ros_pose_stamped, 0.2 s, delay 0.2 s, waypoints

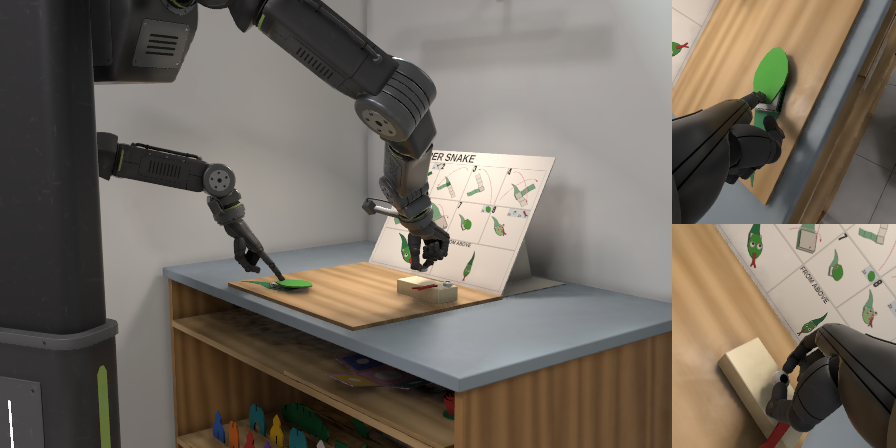R 518 -366 58, 0 0 -100, 98 -18 0, 5, tips 15 27 90, 15 53 91, 5 37 55, -8 35 49, -18 34 44. L 453 3 32, -18 26 -95, -52 80 31, 0, tips 22 -70 73, 22 -123 78, 4 -34 53, -8 -32 49, -20 -31 45. Base. Camera -969 -843 381, 90 40 -15, 40 -92 -1
right_pose: {position: {x: 0.5184, y: -0.3657, z: 0.0581}, orientation: {x: 0.768, y: 0.640, z: 0.001, w: 0.001}}
right_gripper: {position: 0.0052}
right_thumb: {thumb_x: 0.0147, thumb_y: 0.0273, thumb_z: 0.0898}
right_index: {index_x: 0.0148, index_y: 0.0532, index_z: 0.0909}
right_middle: {middle_x: 0.0054, middle_y: 0.0370, middle_z: 0.0546}
right_ring: {ring_x: -0.0082, ring_y: 0.0346, ring_z: 0.0494}
right_little: {little_x: -0.0178, little_y: 0.0343, little_z: 0.0445}
left_pose: {position: {x: 0.4526, y: 0.0032, z: 0.0322}, orientation: {x: 0.282, y: -0.946, z: -0.150, w: 0.048}}
left_gripper: {position: 0.0000}
left_thumb: {thumb_x: 0.0222, thumb_y: -0.0702, thumb_z: 0.0733}
left_index: {index_x: 0.0224, index_y: -0.1230, index_z: 0.0784}
left_middle: {middle_x: 0.0042, middle_y: -0.0342, middle_z: 0.0534}
left_ring: {ring_x: -0.0079, ring_y: -0.0317, ring_z: 0.0491}
left_little: {little_x: -0.0196, little_y: -0.0311, little_z: 0.0454}
base: {forward: 0.0000, left: 0.0000, turn_left: 0.000}

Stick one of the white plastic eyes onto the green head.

right_pose: {position: {x: 0.4925, y: -0.2373, z: 0.0649}, orientation: {x: 0.687, y: 0.727, z: -0.001, w: -0.001}}
right_gripper: {position: 0.0000}
right_thumb: {thumb_x: 0.0149, thumb_y: 0.0304, thumb_z: 0.0885}
right_index: {index_x: 0.0156, index_y: 0.0514, index_z: 0.0897}
right_middle: {middle_x: 0.0054, middle_y: 0.0370, middle_z: 0.0540}
right_ring: {ring_x: -0.0084, ring_y: 0.0339, ring_z: 0.0501}
right_little: {little_x: -0.0177, little_y: 0.0346, little_z: 0.0441}
left_pose: {position: {x: 0.4524, y: 0.0034, z: 0.0305}, orientation: {x: 0.281, y: -0.946, z: -0.156, w: 0.050}}
left_thumb: {thumb_x: 0.0226, thumb_y: -0.0702, thumb_z: 0.0734}
left_index: {index_x: 0.0221, index_y: -0.1214, index_z: 0.0813}
left_middle: {middle_x: 0.0042, middle_y: -0.0342, middle_z: 0.0533}
left_ring: {ring_x: -0.0078, ring_y: -0.0308, ring_z: 0.0499}
left_little: {little_x: -0.0206, little_y: -0.0314, little_z: 0.0457}
base: {forward: -0.0002, left: -0.0005, turn_left: 0.000}
